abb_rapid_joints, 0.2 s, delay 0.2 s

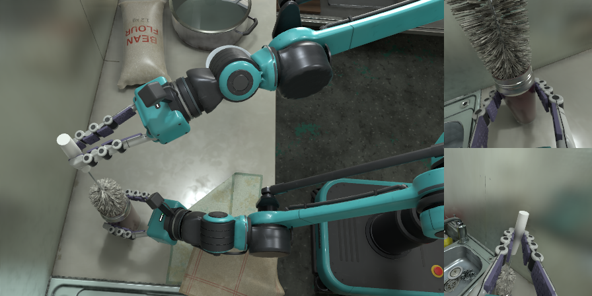R joints -18 55 103 35 17 144, 929 154 432, 86 45 -25, 47 -88 0, 16. L joints 3 77 134 31 29 145, 939 159 111, 88 -21 -42, -23 -97 0, 65. Torso joints 226. Camera 725 373 955, -1 -42 -91, -100 -7 4
T_ROB_R: MoveAbsJ [-17.8,55.1,103.3,34.8,17.2,144.0], vmax, fine, tool0;
T_ROB_R: g_MoveTo 15.9;
T_ROB_L: MoveAbsJ [2.9,77.3,133.9,31.1,29.3,145.3], vmax, fine, tool0;
T_ROB_L: g_MoveTo 64.7;
Set_torso [225.7];

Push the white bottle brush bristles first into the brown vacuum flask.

T_ROB_R: MoveAbsJ [-17.7,58.5,110.0,34.4,17.5,144.4], vmax, fine, tool0;
T_ROB_R: g_MoveTo 0.0;
T_ROB_L: MoveAbsJ [2.9,77.4,133.9,31.1,29.4,145.4], vmax, fine, tool0;
T_ROB_L: g_MoveTo 54.9;
